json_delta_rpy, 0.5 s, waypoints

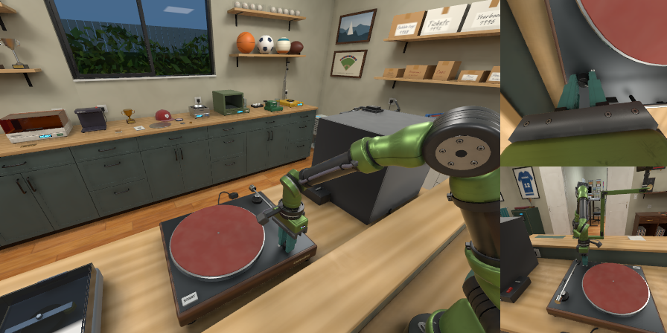R 379 134 82, 0 0 -100, 100 6 0, 21. Camera 59 453 576, 76 -45 -46, -51 -86 0

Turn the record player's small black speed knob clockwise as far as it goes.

{"arm": {"position": {"x": -0.3, "y": -0.5, "z": -0.1}, "rotation": {"roll": 0.0, "pitch": 0.0, "yaw": -0.4}, "grip": 0.41}}
